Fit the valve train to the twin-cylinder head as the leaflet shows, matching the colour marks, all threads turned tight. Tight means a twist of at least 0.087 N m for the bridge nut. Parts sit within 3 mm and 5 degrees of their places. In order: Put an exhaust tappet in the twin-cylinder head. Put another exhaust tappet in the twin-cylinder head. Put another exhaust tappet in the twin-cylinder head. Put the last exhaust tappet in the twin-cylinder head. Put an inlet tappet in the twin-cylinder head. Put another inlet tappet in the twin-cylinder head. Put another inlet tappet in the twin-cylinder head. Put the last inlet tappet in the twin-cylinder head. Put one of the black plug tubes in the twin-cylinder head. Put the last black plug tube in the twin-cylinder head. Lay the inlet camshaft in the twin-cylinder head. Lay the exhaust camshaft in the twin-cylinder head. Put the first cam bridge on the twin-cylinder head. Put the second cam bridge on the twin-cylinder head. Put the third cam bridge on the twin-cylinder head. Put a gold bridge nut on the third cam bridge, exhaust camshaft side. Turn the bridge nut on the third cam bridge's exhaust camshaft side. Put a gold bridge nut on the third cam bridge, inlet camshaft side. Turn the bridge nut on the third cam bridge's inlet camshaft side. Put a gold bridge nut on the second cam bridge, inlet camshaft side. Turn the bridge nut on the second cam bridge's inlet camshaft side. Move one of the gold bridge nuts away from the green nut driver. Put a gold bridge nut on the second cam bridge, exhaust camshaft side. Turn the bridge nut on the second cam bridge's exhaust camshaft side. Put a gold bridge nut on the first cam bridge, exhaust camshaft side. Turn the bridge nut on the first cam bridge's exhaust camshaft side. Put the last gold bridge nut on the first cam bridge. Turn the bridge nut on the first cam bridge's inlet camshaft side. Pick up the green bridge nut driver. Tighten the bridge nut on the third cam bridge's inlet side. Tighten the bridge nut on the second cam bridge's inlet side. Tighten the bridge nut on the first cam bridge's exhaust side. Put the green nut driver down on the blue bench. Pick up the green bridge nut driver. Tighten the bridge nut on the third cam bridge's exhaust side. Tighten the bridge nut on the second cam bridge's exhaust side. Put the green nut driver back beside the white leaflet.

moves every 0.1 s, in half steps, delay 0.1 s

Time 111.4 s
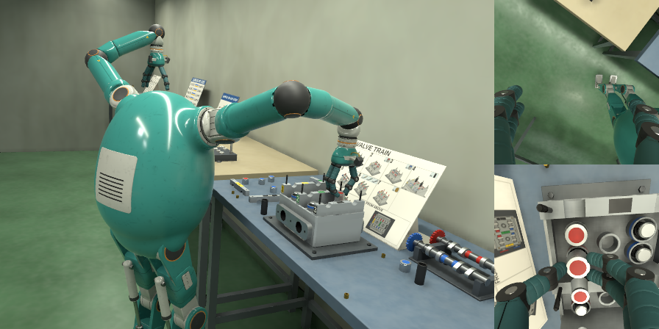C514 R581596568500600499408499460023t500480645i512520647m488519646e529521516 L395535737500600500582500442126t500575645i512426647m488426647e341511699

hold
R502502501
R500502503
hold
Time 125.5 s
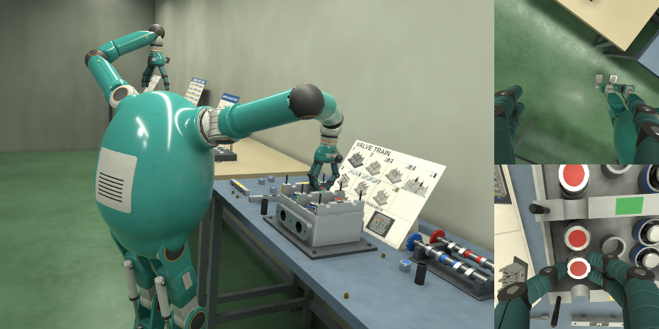C514 R570600590499600501409499459023t500480646i512520646m488520647e540522524 L395535737500600500582500442126t500575645i512426647m488426647e341511699

R500508500
hold
R500502500
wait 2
R500502500500498500500t500503499i500498500m500497499
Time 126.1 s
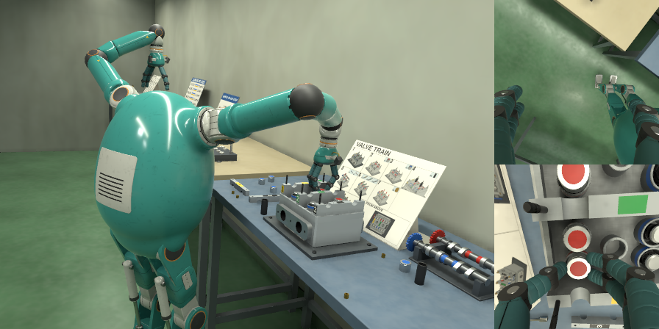C514 R570601590499600501409499459023t500480646i512520646m488520646e540522524 L395535737500600500582500442126t500575645i512426647m488426647e341511699

R500502500500496500500t500501500i500499500m500499500
R500500500500494500500t500499500i500501500m500501500
R500496500500494500500t500497500i500503500m500503500
R500476500t500496500i500504500m500504500
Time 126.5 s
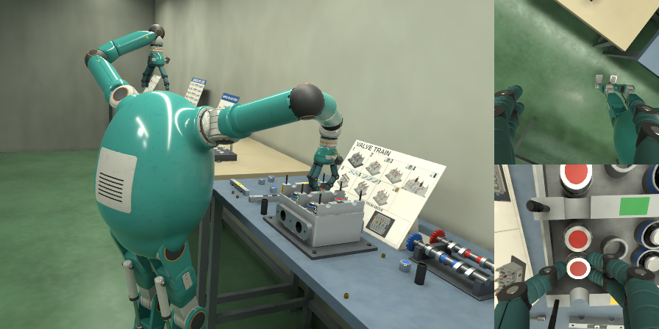C514 R570601590499600501410499456025t500479646i512520647m488521647e540522524 L395535737500600500582500442126t500575645i512426647m488426647e341511699

R499452502t500500499i500500499m500500499
R495428512502498501500t500494500i500505500m500505500
R488416526500494500500m500504500
R477430554500490500500t500495500
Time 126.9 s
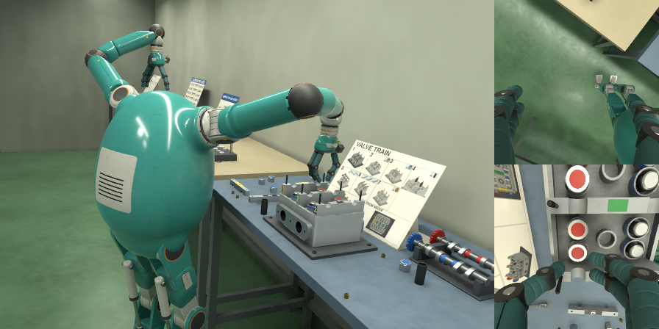C514 R570588592499600501411500455032t500475646i512524646m488524646e539522523 L395535737500600500582500442126t500575645i512426647m488426647e341511699

R468456580499488502500
R462482594499486502500
R461496598500484500500
R461506598500484500500
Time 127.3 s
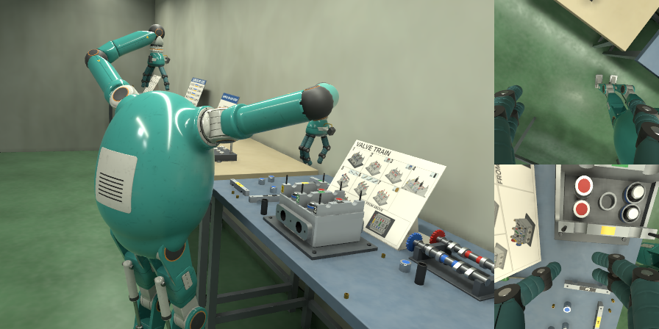C514 R562580610499600500416499446038t500472646i512527646m488527646e548524533 L395535737500600500582500442126t500575645i512426647m488426647e341511699

R460514595500484500500
R460522595500482500500e543514595
R462524597501482498500e534512595
R463526595501484498500e527514597
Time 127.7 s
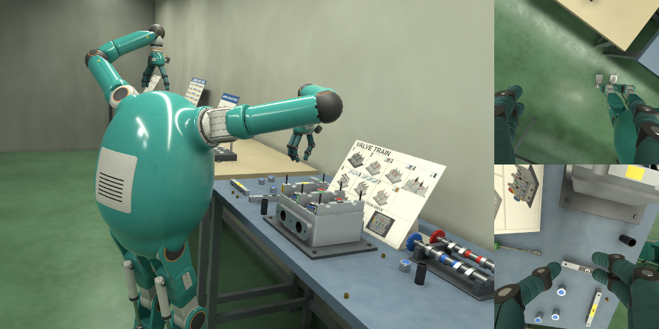C514 R553584631499600500424499435038t500472646i512527646m488527646e559527553 L395535737500600500582500442126t500575645i512426647m488426647e341511699

R462530594500484500500
R462532591500484500500
R460534592503484500500
R463536592503484500500
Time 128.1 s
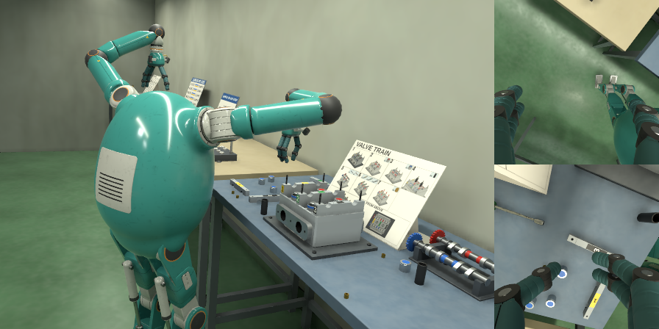C514 R544590651499600499432499426038t500472646i512527646m488527646e564532576 L395535737500600500582500442126t500575645i512426647m488426647e341511699

R463538592500484500500
R463538589500484500500e483522596
R462540591501484498500e477520594
R463540589501484498500e473524590
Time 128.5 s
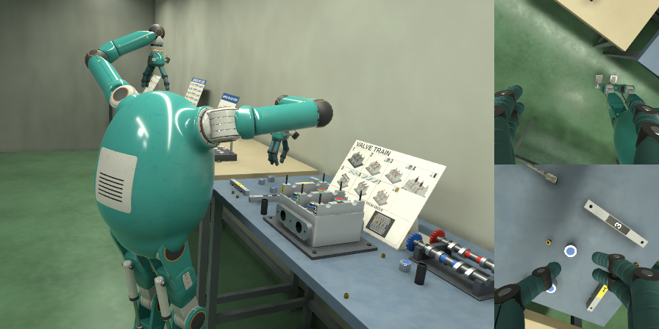C514 R536599672499600499442499419038t500472646i512527646m488527646e562537598 L395535737500600500582500442126t500575645i512426647m488426647e341511699

R463544587501482498500e467530588
R464544588503484500500e459530581
R467548585503488500500e454530579
R469548573501490498500
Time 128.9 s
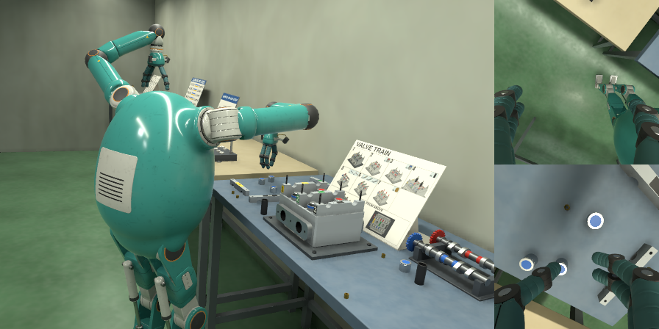C514 R526610694499600500453499412038t500472646i512527646m488527646e551545623 L395535737500600500582500442126t500575645i512426647m488426647e341511699

R475546560500492500500
R484540537
R495534515
R500520503
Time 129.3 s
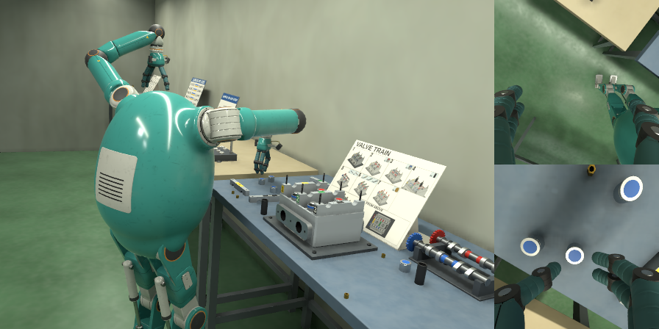C514 R522618702499600499456499410038t500472646i512527646m488527646e545550631 L395535737500600500582500442126t500575645i512426647m488426647e341511699

hold
hold
hold
R503516500501500498500
R504532501
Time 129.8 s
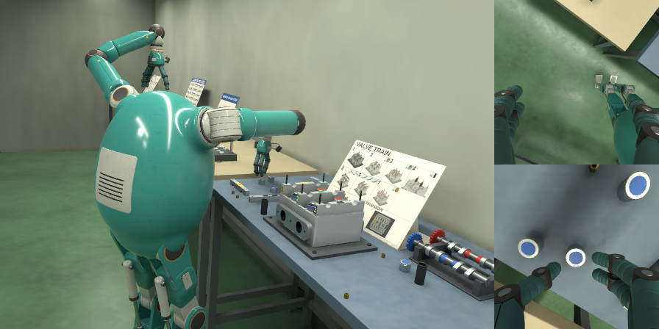C514 R523620702499600500456499410038t500472646i512527646m488527646e545551631 L395535737500600500582500442126t500575645i512426647m488426647e341511699

R502534501
R502526501
R500514500
R500504500
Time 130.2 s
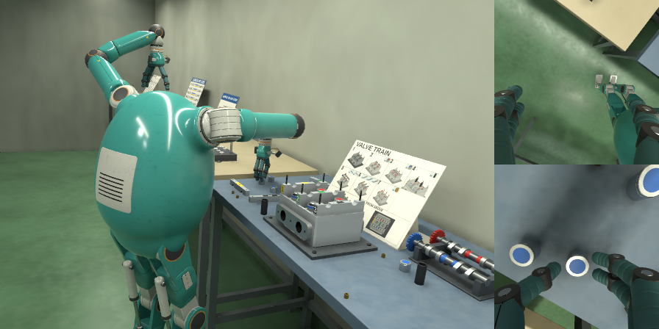C514 R523626703500600500456500410038t500472646i512527646m488527646e545555631 L395535737500600500582500442126t500575645i512426647m488426647e341511699

hold
Rt500504500i500496500m500496500
Rt500505500i500490500m500490500
Rt500505500i500495500
Rt500505500i500495500m500495500
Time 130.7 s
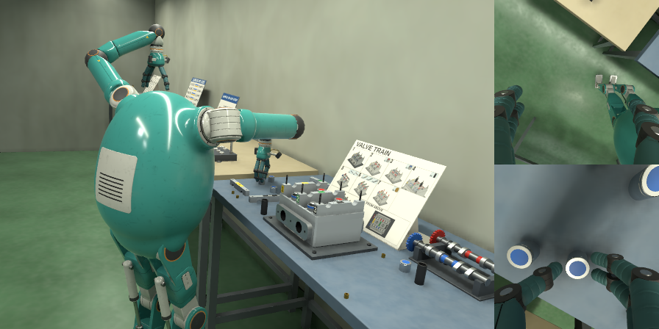C514 R523627703500600500456500410032t500475646i512524647m488524646e544555631 L395535737500600500582500442126t500575645i512426647m488426647e341511699

Rt500505500i500497500m500497500
Rt500501500i500499500m500499500
Rt500502499i500498499m500497499
Rt500503499m500496499
Rt500505498i500496499m500495498
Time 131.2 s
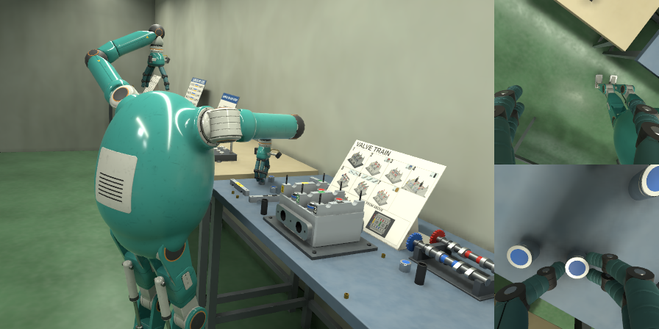C514 R523627703500600500456500410024t500478646i512519646m488519647e544555631 L395535737500600500582500442126t500575645i512426647m488426647e341511699

Rm500495499
hold
hold
R500464500
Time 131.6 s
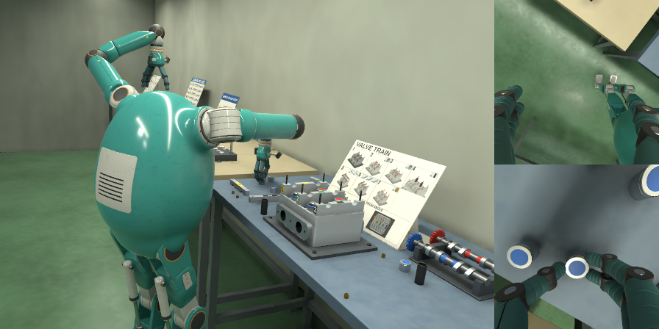C514 R523627703500600500456500410023t500478645i512519646m488518647e544555631 L395535737500600500582500442126t500575645i512426647m488426647e341511699

R500432500t500505499
R498430499e505458497
R498450499e501468498
R500474500t500506498i500496499m500495498
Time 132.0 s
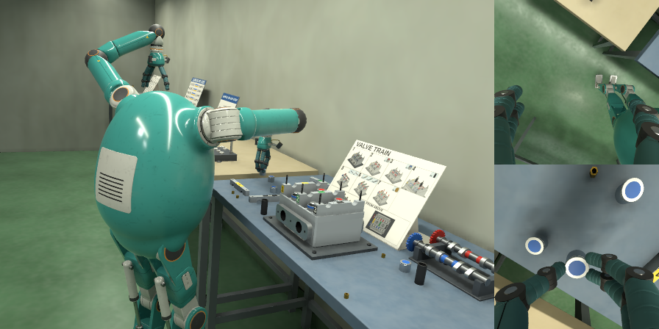C514 R523615702500600500456500410023t500478645i512519646m488518647e545549631 L395535737500600500582500442126t500575645i512426647m488426647e341511699

hold
hold
R500500500
B500500499
B498501490
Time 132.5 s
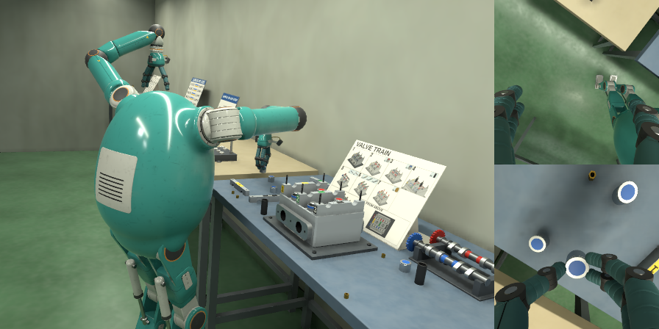C514 R523613703500600500456500410023t500479645i512519646m488518646e545547631 L395535737500600500582500442126t500575645i512426647m488426647e341511699

B495502473
B492504455
B490505444
B490505441
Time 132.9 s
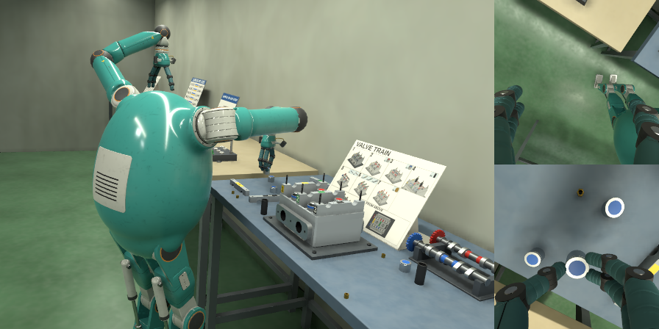C514 R528613694500600500450500414023t500479645i512519646m488518646e545547621 L403535739500600500577500436126t500575645i512426647m488426647e346511705

B491505445
R500500500 B492504456
B495503471
hold
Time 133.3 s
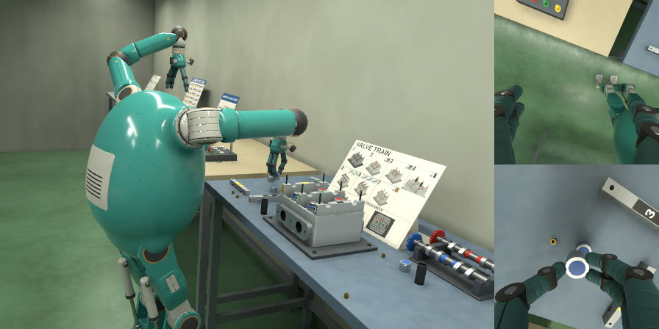C514 R537613675500600500436500423023t500479645i512519646m488518646e542547600 L421535740500600500565500424126t500575645i512426647m488426647e360511716

hold
hold
hold
hold
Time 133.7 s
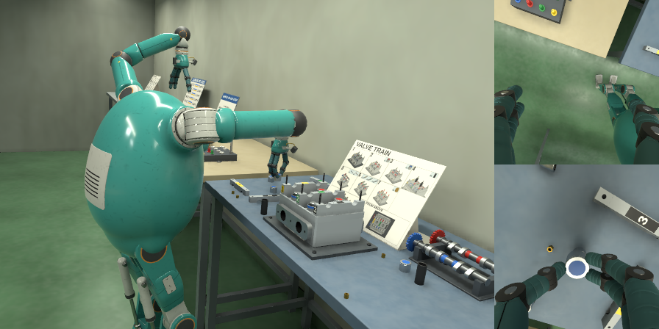C514 R538613673500600500435500424023t500479645i512519646m488518646e541547598 L423535740500600500564500423126t500575645i512426647m488426647e361511717

R500484491500502500500
R502470481500504500500
R505460462500506500500
R505456443500510500500
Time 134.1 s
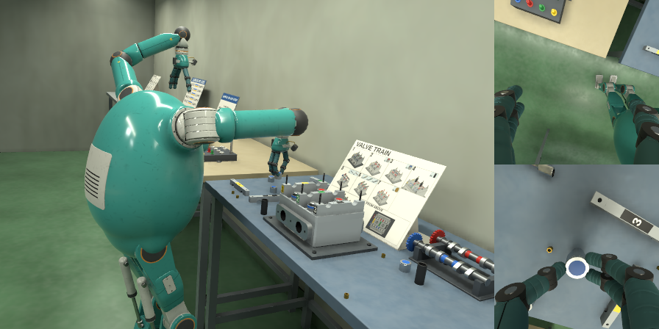C514 R538609671500600500434500425023t500479645i512519646m488518646e542546596 L423535740500600500564500423126t500575645i512426647m488426647e361511717

R510456425500512500500
R510458414499512502500
R510464410499512502500
R511466408499512502500e510472410
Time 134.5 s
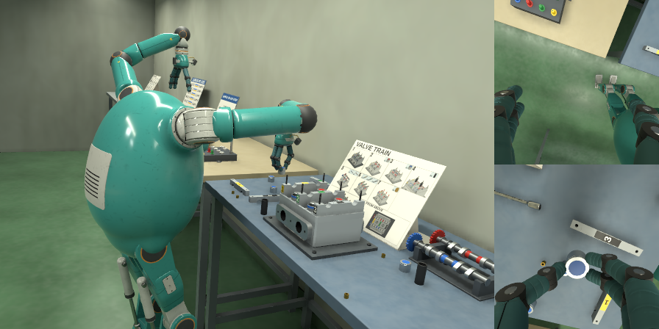C514 R540600656500600501428501431023t500479645i512519646m488518646e547540580 L423535740500600500564500423126t500575645i512426647m488426647e361511717

R512470406497512501500e504472409
R512470406498512499500e500476409
R510474405499512502500e494482406
R511476403499512502500e486482404
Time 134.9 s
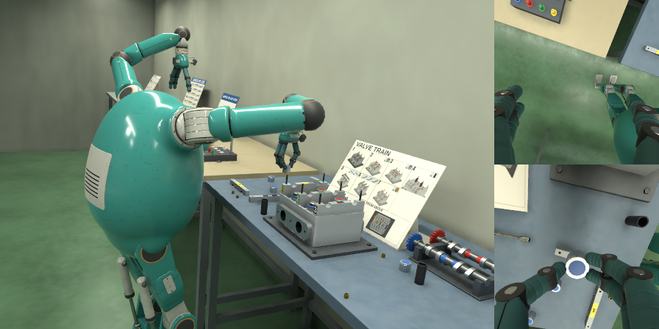C514 R543593635501600500422501438023t500479645i512519646m488518646e549535560 L423535740500600500564500423126t500575645i512426647m488426647e361511717

R513476404499512502500
R511480403499512502500
R511482403497512501500
R511484403498512499500
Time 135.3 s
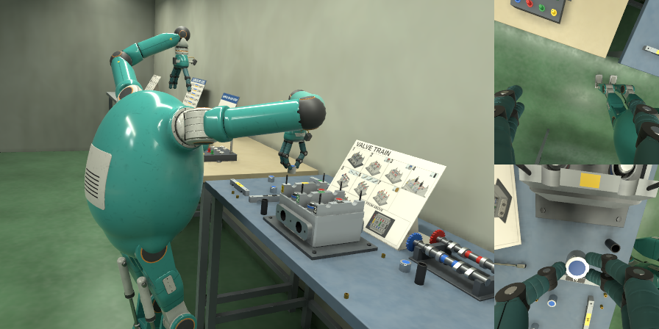C514 R546588614500600501416500446023t500479645i512519646m488518646e544531538 L423535740500600500564500423126t500575645i512426647m488426647e361511717

R513486404500510500500
R511490403499512502500
R511494403499512502500
R512500406500510500500
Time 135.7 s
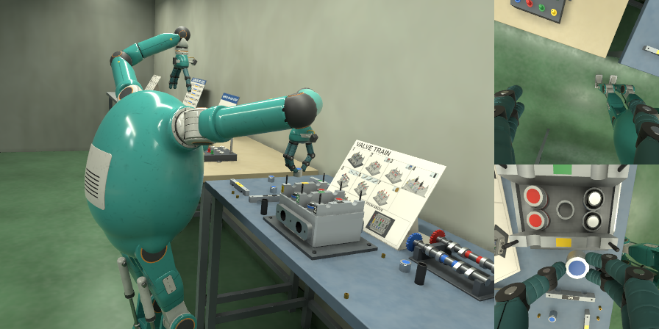C514 R549585592500600500411500454023t500479645i512519646m488518646e534528518 L423535740500600500564500423126t500575645i512426647m488426647e361511717

R511512417498506499500
R508524433497504501500
R506532461
R502530486500502500500
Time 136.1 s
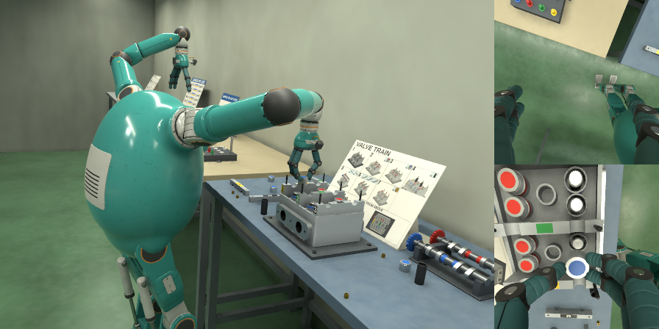C514 R551587574499600500409499458023t500479645i512519646m488518646e521525505 L423535740500600500564500423126t500575645i512426647m488426647e361511717

R501518498
R500506500
hold
hold
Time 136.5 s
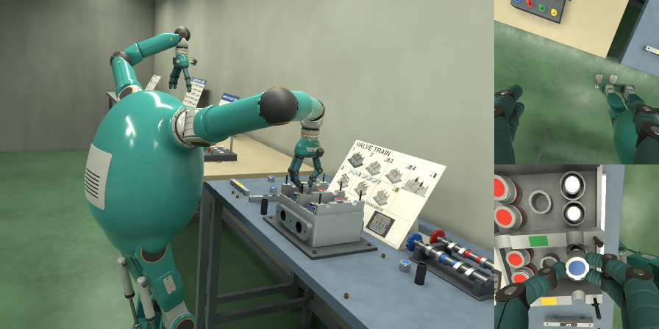C514 R552592572499600500409499459023t500479645i512519646m488518646e520525504 L423535740500600500564500423126t500575645i512426647m488426647e361511717

R500502500
R502506501498500499500
R502510501496500498500
R499512502
R499510502
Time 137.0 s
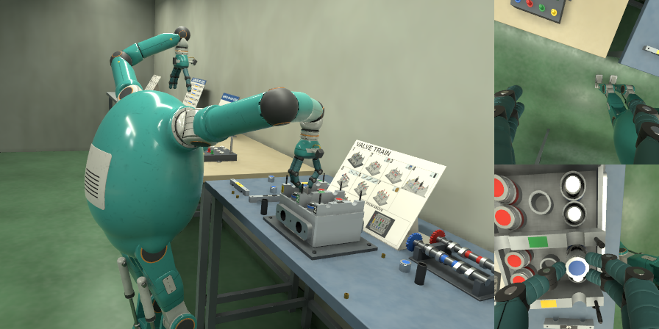C514 R552593572500600499409499459023t500479645i512519646m488518646e521525505 L423535740500600500564500423126t500575645i512426647m488426647e361511717

R500510500
R500510500
R500512500
R503512499
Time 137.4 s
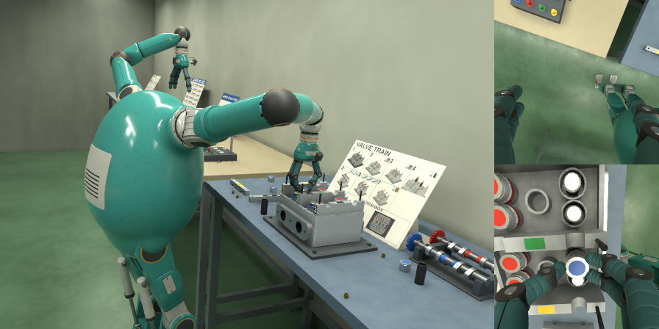C514 R552595572500600498409499459023t500479645i512519646m488518646e521525505 L423535740500600500564500423126t500575645i512426647m488426647e361511717

R503508499
hold
R499502502
hold
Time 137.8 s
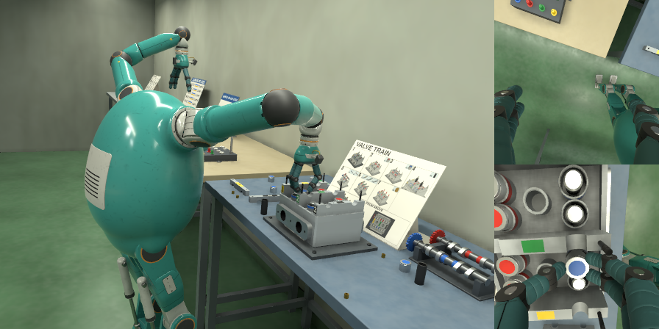C514 R552597572500600498409499459023t500479645i512519646m488518646e522526505 L423535740500600500564500423126t500575645i512426647m488426647e361511717

R499502502
hold
R498502499
hold
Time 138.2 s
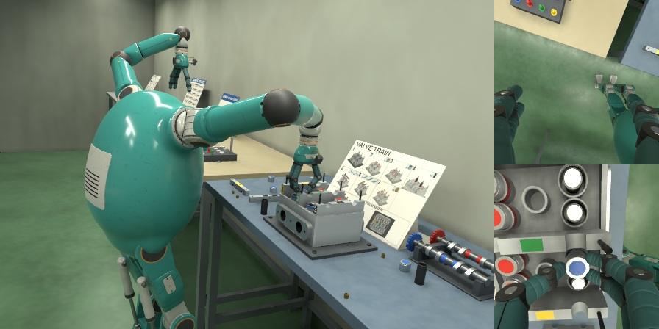C514 R552598572500600498409499459022t500479645i512519646m488518646e522526505 L423535740500600500564500423126t500575645i512426647m488426647e361511717

R501500498
R501500498
R503500499
R502502501
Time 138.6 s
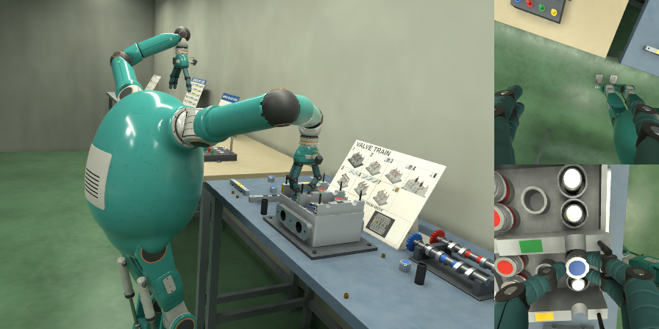C514 R552598572500600498409499459023t500479645i512519646m488518646e522526505 L423535740500600500564500423126t500575645i512426647m488426647e361511717

R502504501
R500506500
R500508500
R500510500
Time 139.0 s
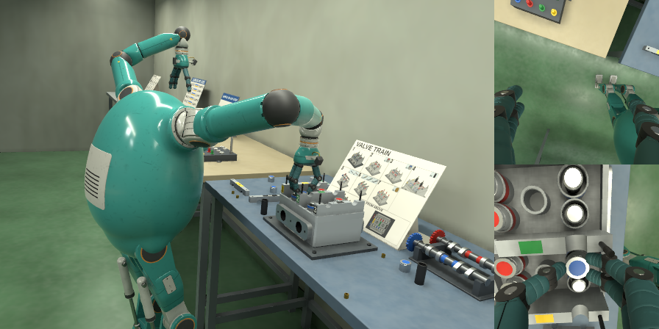C514 R552599572500600498409499459023t500479645i512519647m488518646e522526505 L423535740500600500564500423126t500575645i512426647m488426647e361511717

R500510500
R500506500
R500504500
hold
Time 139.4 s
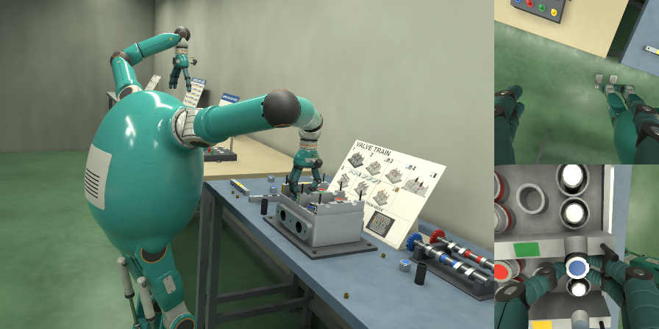C514 R552601572500600498409499459023t500479645i512519647m488518646e522526506 L423535740500600500564500423126t500575645i512426647m488426647e361511717

hold
R500500500497498501500t500502499i500497499m500497499
R500500500497496501500t500501500i500500501m500500501
R500500500500496500500t500499500i500502500m500502500
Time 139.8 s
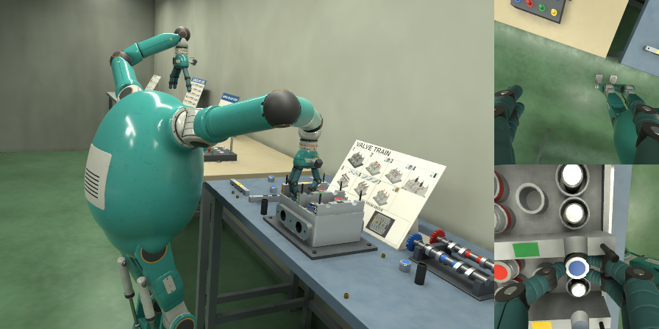C514 R552601572500600498409499459023t500479645i512519646m488518646e523526506 L423535740500600500564500423126t500575645i512426647m488426647e361511717

R500494500500496500500t500497500i500503500m500503500
R500476500500496500500t500496500i500504500m500504500
R499454502t500501500i500500499m500499500
R497432510t500496500i500506500m500506500
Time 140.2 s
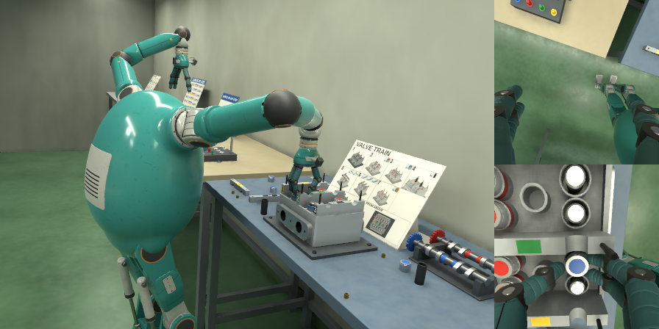C514 R552598572500600497410499456028t500476645i512521647m488521647e522526506 L423535740500600500564500423126t500575645i512426647m488426647e361511717

R496416527502498501500
R492430554502494501500
R490456580500494500500
R487482596499492502500e566508574
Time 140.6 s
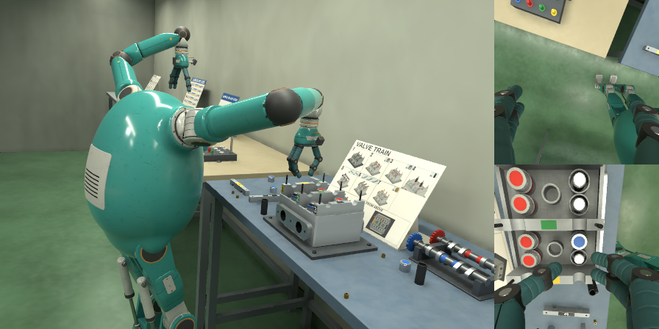C514 R551583578500600499411499454037t500473645i512526647m488526647e525525509 L423535740500600500564500423126t500575645i512426647m488426647e361511717

R486498602500492500500e561506585
R486510602500492500500e557510590
R485520599500492500500
R486530598500490500500
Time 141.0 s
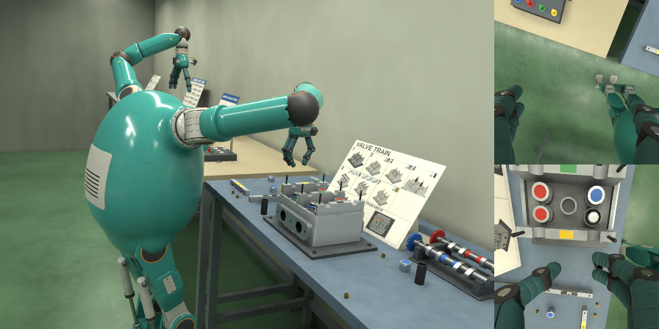C514 R548581600500600498414499449038t500472645i512527647m488527647e538528527 L423535740500600500564500423126t500575645i512426647m488426647e361511717

R486530598503490499500
R487534596503492499500
R488536594502492501500
R486538593502492501500e514520591
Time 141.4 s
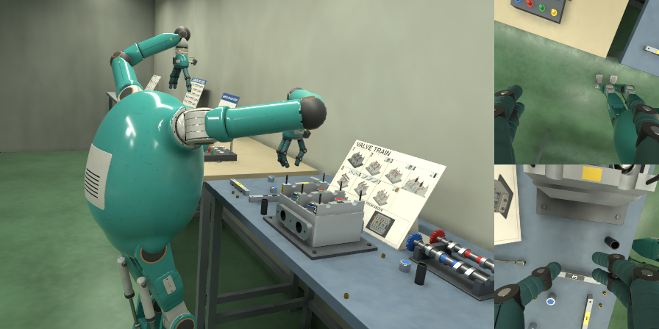C514 R544588622500600498418499443038t500472645i512527647m488527647e547533548 L423535740500600500564500423126t500575645i512426647m488426647e361511717

R486542593501492498500e507520592
R489542592501492498500e501524589
R488544590502492501500e496528587
R487548591502490501500e491530587
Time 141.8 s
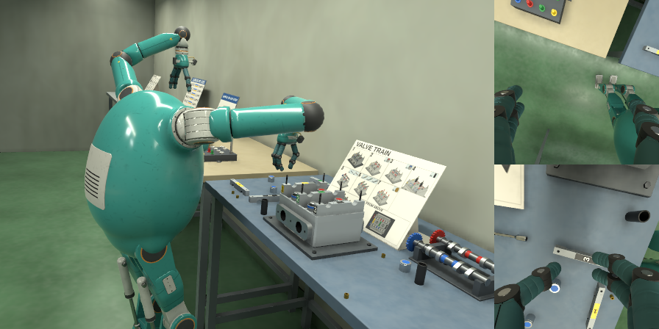C514 R541597642500600498422499438038t500472645i512527647m488527647e549538568 L423535740500600500564500423126t500575645i512426647m488426647e361511717

R488548590503490499500
R487550587503492499500
R488550585501494498500
R489550574501496498500
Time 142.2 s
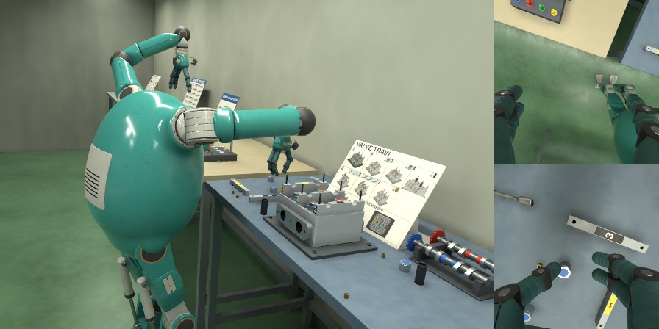C514 R538608662499600499426499433038t500472645i512527647m488527647e546545588 L423535740500600500564500423126t500575645i512426647m488426647e361511717

R491548560503496499500
R496542536
R498534513
R499520502
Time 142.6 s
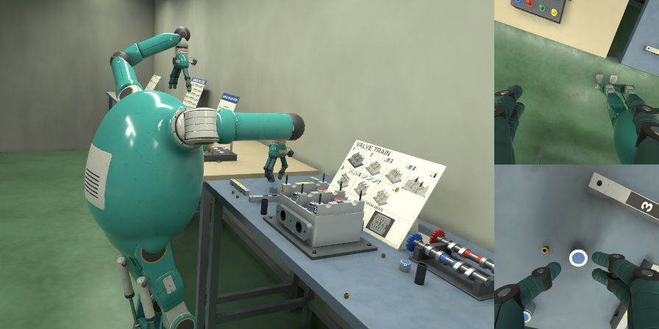C514 R536618675499600499428499431038t500472645i512527647m488527647e540552601 L423535740500600500564500423126t500575645i512426647m488426647e361511717

hold
hold
R497514496
R495530496
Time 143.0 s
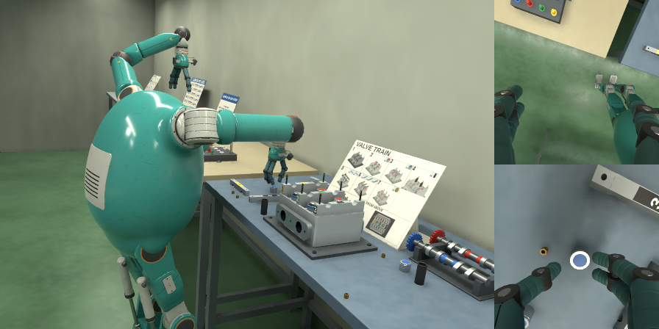C514 R536621676500600499428499431038t500472645i512527647m488527647e540553601 L423535740500600500564500423126t500575645i512426647m488426647e361511717

R495532496
R498524499e500506500
R500514500
hold
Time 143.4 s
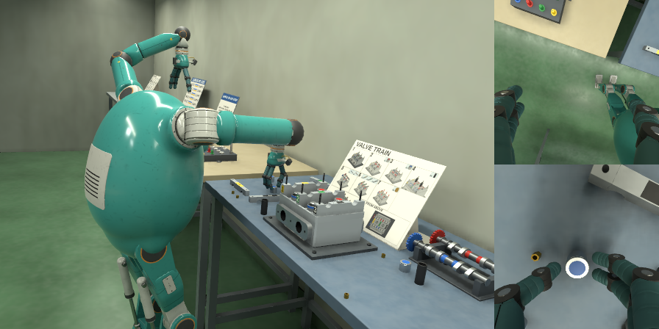C514 R535627675500600499428499431038t500472645i512527647m488527647e540556601 L423535740500600500564500423126t500575645i512426647m488426647e361511717

R500500500
Rt500508500i500495500m500495500
Rt500510500
Rt500505500i500495500m500495500
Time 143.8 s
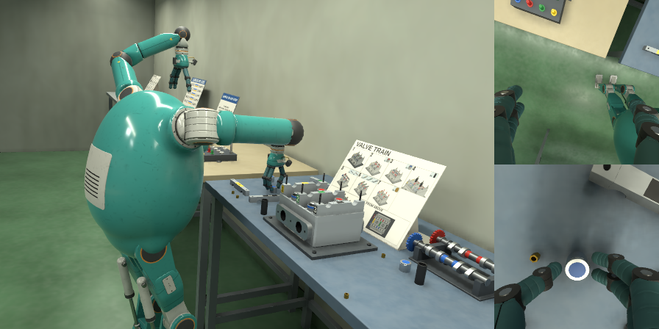C514 R535627675500600500428500431033t500475645i512525647m488525647e540556601 L423535740500600500564500423126t500575645i512426647m488426647e361511717

Rt500505500i500495500m500495500
Ri500495500m500495500
Rt500501500i500499500m500499500
Rt500504499i500498499m500497499
Rt500505498
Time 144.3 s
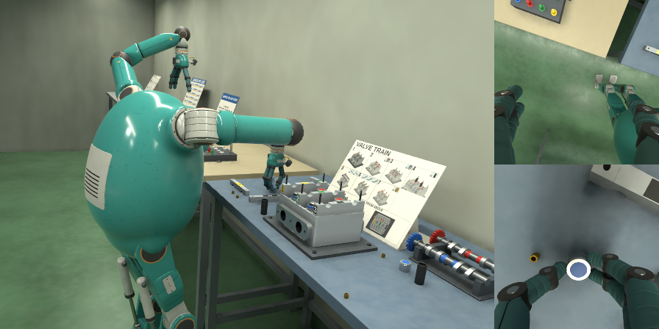C514 R535627675500600500428499431023t500480646i512520646m488521647e540556601 L423535740500600500564500423126t500575645i512426647m488426647e361511717

Rt500506498i500496499m500495499
Rt500506498
hold
Rm500495498
hold
R500490500
R500474500
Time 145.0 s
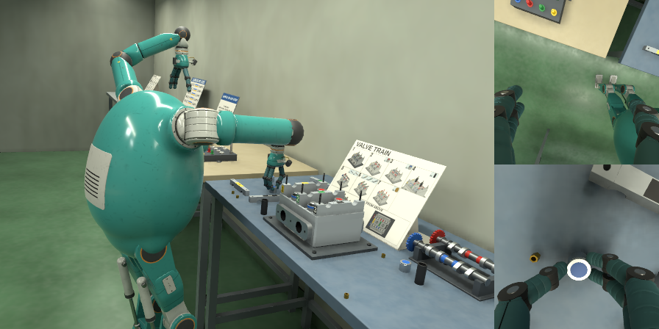C514 R535627675500600500428499431023t500481645i512520647m488521647e540556601 L423535740500600500564500423126t500575645i512426647m488426647e361511717

R502454492
R503440475500502500500
R507432457
R512432439500504500500
